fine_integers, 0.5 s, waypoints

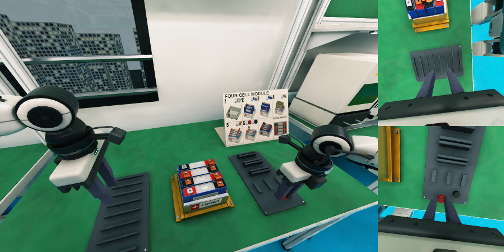R 306 -390 62, 0 0 -100, 2 -100 0, 23. L 383 162 166, 0 0 -100, -100 -2 0, 38. Base. Camera 156 -18 520, 80 -17 -58, -21 -98 0
30588,-38973,6220,31397,324,52,2263,38310,16236,16621,22463,-21924,2,3779,0,0,0

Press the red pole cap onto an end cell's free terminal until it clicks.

33439,-22329,14706,31409,460,27,0,38317,16242,16608,22460,-21922,3,3779,-2,0,0
